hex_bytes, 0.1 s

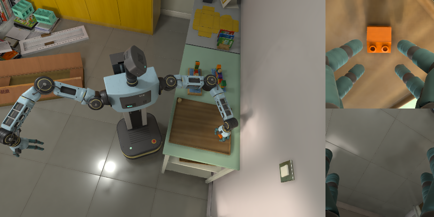R -720 1130 324, 0 100 0, 95 0 31, 112, tips 19 -66 131, 19 66 131, -19 66 131, -19 -66 131. L 500 1320 503, 0 100 0, 47 0 -88, 41, tips 19 29 131, 19 -29 131, -19 -29 131, -19 29 131. Base. Camera 1358, 5 88 48, 100 -5 0

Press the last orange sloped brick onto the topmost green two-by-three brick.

800800800800800800000800800800800800800800800800800800800803802822800800800C2E8008258018007DE8018007D8800800821801800800800
